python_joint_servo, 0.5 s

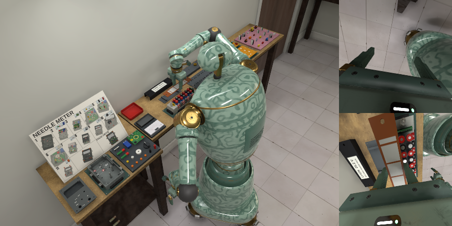R joints 120 21 -97 110 -109 101 -33, 446 -39 922, 1 0 -100, -100 0 -1, 43. L joints -39 41 -13 112 30 -58 48, 108 341 497, 0 0 -100, 1 -100 0, 110. Torso joints 200. Base. Camera -459 844 1983, 53 -46 -71, -71 -70 -7
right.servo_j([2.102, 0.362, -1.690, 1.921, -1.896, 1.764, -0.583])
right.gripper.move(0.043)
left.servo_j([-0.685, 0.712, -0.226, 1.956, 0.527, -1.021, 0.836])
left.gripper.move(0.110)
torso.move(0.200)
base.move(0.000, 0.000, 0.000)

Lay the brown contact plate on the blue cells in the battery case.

right.servo_j([2.063, 0.362, -1.677, 2.061, -1.927, 1.741, -0.420])
right.gripper.move(0.038)
